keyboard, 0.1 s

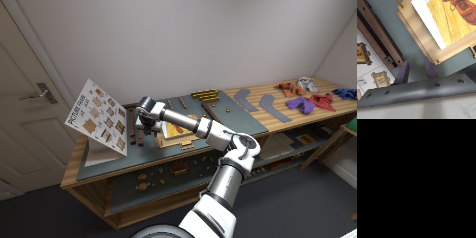R -142 502 485, -9 95 29, 99 12 -9, 38. Base. Camera 1431, 0 64 77, 100 0 0

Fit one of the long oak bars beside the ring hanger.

> a15 s1 k4 q5 l2
